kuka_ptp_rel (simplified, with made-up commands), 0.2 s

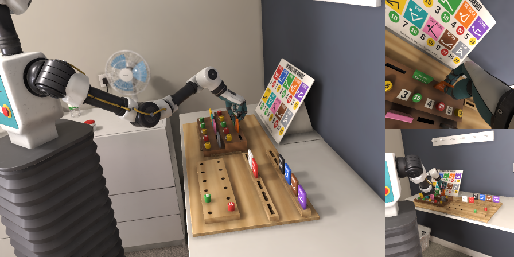R joints 45 16 57 -15 -78 46, 611 -458 1016, -1 1 -100, 57 -82 -1, 3, tips 15 37 125, 25 54 126, 7 56 125, -10 43 56, -22 41 51. Torso joints 457. Base. Camera -555 -1158 1574, 71 58 -39, 58 -80 -12

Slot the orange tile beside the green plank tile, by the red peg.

PTP_REL {A1 -0.41, A2 -0.09, A3 -0.67, A4 -0.10, A5 0.99, A6 0.42}
GRIP(0.0)
SET_thumb({thumb_x -0.3, thumb_y -1.5, thumb_z 0.5})
